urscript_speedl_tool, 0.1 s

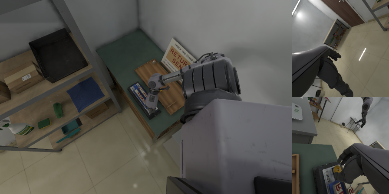R 51 882 310, -2 100 -4, -22 -4 -97, 31, tips 15 24 124, 23 70 125, 5 70 125, -11 40 66, -27 38 59. L -150 818 -324, -3 94 -34, 96 13 25, 96, tips 15 12 123, 26 -105 124, 5 -106 125, -16 -106 122, -40 -102 103. Base. Head -83 66. Camera 1751, 0 91 41, 100 0 0

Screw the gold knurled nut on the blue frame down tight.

speedl(in_tool([0.004, -0.009, 0.017, 0.03, 0.07, -2.22]), a=5) # right
rq_move(172) # right
set_thumb([0.000, 0.000, 0.000]) # right
set_index([0.000, 0.000, 0.000]) # right
set_middle([0.000, 0.000, 0.000]) # right
set_ring([0.000, 0.000, 0.000]) # right
set_little([0.000, 0.000, 0.000]) # right
speedl(in_tool([0.000, 0.000, 0.000, 0.00, 0.00, 0.00]), a=5) # left
rq_move(0) # left
set_thumb([0.000, 0.000, 0.000]) # left
set_index([0.000, 0.000, 0.000]) # left
set_middle([0.000, 0.000, 0.000]) # left
set_ring([0.000, 0.000, 0.000]) # left
set_little([0.000, 0.000, 0.000]) # left
set_base([0.000, 0.000, 0.00])
set_head([0.00, 0.00])
